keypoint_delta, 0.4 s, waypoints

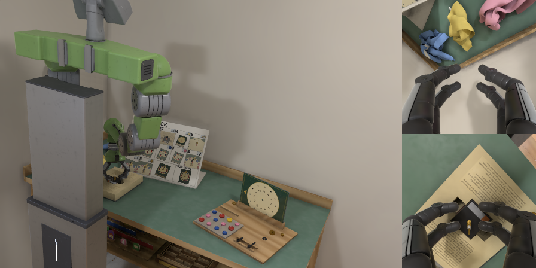R -317 970 1720, 10 96 -24, -94 1 -34, 30, tips 18 -23 131, 18 23 131, -18 23 130, -18 -23 130. L -587 710 1946, 7 95 30, -89 20 -42, 30, tips 18 23 147, 18 -23 147, -18 -23 147, -18 23 147. Base. Camera 1816, 4 37 93, 100 -9 0

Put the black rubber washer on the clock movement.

R539458500495500499503500502t500500500i500500500m500500500r500500500 L500500500504499502496501498i500500500m500500500r500500500 B500500500
